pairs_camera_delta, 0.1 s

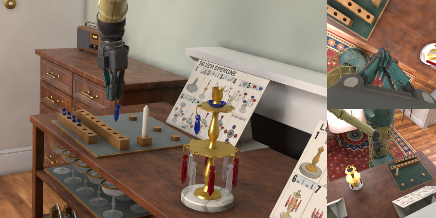R -151 -48 1689, 1 93 36, 72 24 -65, 2. Base. Camera 657, 7 -96 -26

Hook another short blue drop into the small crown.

position x=+29 y=+5 z=-45 rotation rx=-1.5 ry=-3.2 rz=+0.0 grip=-2 | base forward=+0 left=+0 turn_left=+0.0
